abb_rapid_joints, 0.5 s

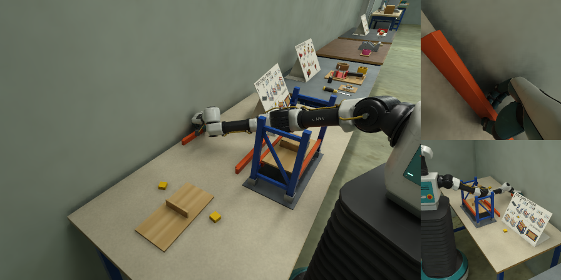R joints 10 62 44 9 -53 42, 238 -875 18, -40 -32 -86, 42 -90 14, 21, tips 15 30 123, 23 66 124, 6 67 124, -10 41 57, -21 40 52. Torso joints 342. Base. Camera 723 111 679, -40 -73 -56, -88 48 0
MoveAbsJ [9.9,61.6,43.9,9.5,-52.6,41.8], vmax, fine, tool0;
g_MoveTo 21.1;
Set_thumb [15.1,30.0,123.2];
Set_index [23.4,65.7,124.4];
Set_middle [5.8,66.6,124.4];
Set_ring [-9.9,41.1,57.1];
Set_little [-21.1,39.6,52.2];
Set_torso [342.5];
Set_base [0.0,0.0,0.0];

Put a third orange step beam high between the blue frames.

MoveAbsJ [0.2,64.7,51.7,14.0,-55.1,47.9], vmax, fine, tool0;
g_MoveTo 5.7;
Set_thumb [17.2,47.8,117.4];
Set_index [22.5,58.1,122.2];
Set_middle [6.1,57.4,121.2];
Set_ring [-10.1,42.2,56.0];
Set_little [-20.9,40.0,51.8];
Set_base [0.0,0.1,0.0];
